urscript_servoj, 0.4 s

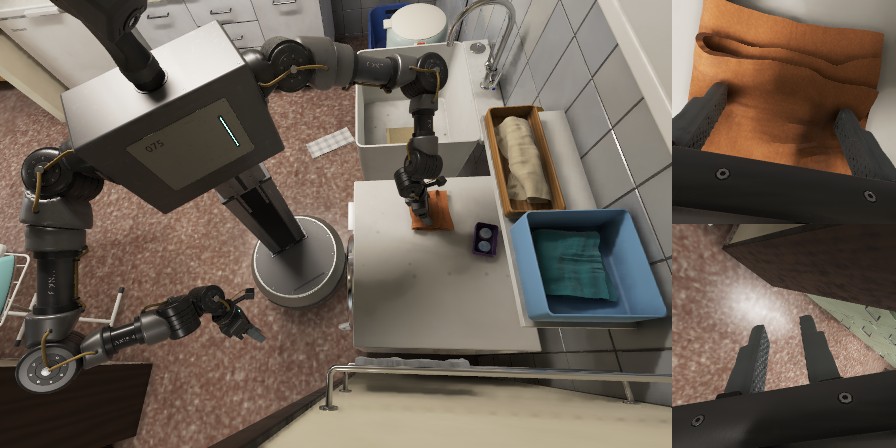R joints 65 37 -112 119 -31 -60 33, 453 -162 95, 53 18 -83, 78 27 56, 28. L joints 24 66 -62 104 -54 -53 -12, 365 523 28, 21 35 -91, 86 -51 0, 93. Torso joints 925. Base. Camera 682 107 1042, -40 10 -91, 50 86 -12
servoj([1.1382, 0.6434, -1.9517, 2.0795, -0.5375, -1.0528, 0.5688]) # right
rq_move(190) # right
servoj([0.4241, 1.1515, -1.0896, 1.8086, -0.9373, -0.9286, -0.2015]) # left
rq_move(39) # left
set_torso([0.925])
set_base([0.000, 0.000, 0.0000])

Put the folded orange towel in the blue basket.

servoj([1.1389, 0.6408, -1.9506, 2.0799, -0.5441, -1.0543, 0.5750]) # right
servoj([0.4057, 1.1699, -1.0967, 1.8140, -0.8971, -0.9218, -0.2227]) # left
rq_move(37) # left
set_base([0.000, 0.000, 0.0002])
